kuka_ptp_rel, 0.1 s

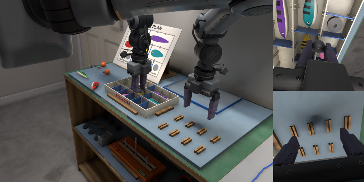R joints 103 50 -124 108 -65 1 -35, 447 -297 98, 0 0 -100, 1 -100 0, 93. L joints 92 5 -110 97 -70 0 91, 405 -17 85, 0 0 -100, -100 -1 0, 29. Torso joints 565. Base. Camera -153 -692 510, 56 70 -45, 78 -62 1

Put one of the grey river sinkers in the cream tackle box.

R: PTP_REL {A1 0.18, A2 0.03, A3 0.03, A4 0.03, A5 -0.14, A6 0.12, A7 0.00}
L: PTP_REL {A1 0.99, A2 -3.64, A3 -0.93, A4 -1.67, A5 1.12, A6 1.48, A7 2.06}
L: GRIP(0.3)
SET_torso({t1 -1.2})
